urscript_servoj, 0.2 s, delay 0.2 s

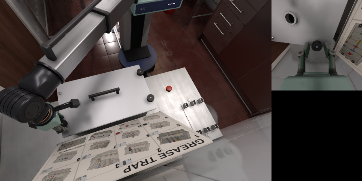R joints 42 95 240 240 0 -95 -143, 749 -624 210, 0 0 -100, 98 19 0, 46. Torso joints 589. Camera 931 -418 767, -38 19 -91, 32 95 6
servoj([0.7298, 1.6587, 0.240, 0.240, 0.0017, -1.6582, -2.4901])
rq_move(134)
set_torso([0.589])

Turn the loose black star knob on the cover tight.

servoj([0.7294, 1.6582, 0.240, 0.240, 0.0007, -1.6545, -1.7506])
rq_move(193)
